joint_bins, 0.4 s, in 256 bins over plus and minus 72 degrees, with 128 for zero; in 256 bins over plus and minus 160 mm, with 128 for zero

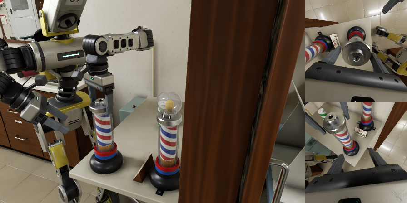R joints 112 70 -112 112 -56 49 -41, 446 -189 1037, 24 66 -71, 94 -34 1, 76. L joints 104 3 -90 77 -77 94 -13, 439 -51 1050, 0 0 -100, -100 -6 0, 88. Torso joints 408. Base. Camera 1098 -396 1399, -68 60 -42, 66 75 0

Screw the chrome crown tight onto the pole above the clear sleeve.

128 128 128 128 128 128 128 175 132 128 123 128 133 125 215 205 128 128 128 128
